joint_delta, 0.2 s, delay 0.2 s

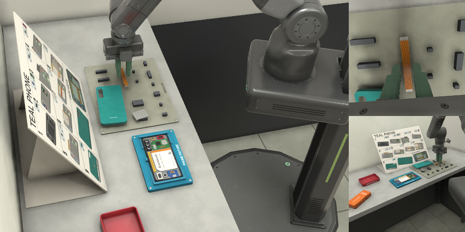R joints -12 54 91 0 35 -102, 546 41 29, 0 0 -100, -91 -41 0, 18. Torso joints 507. Camera 285 1229 1060, 6 -71 -71, -99 -14 6

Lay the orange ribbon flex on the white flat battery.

R500509500500491500500
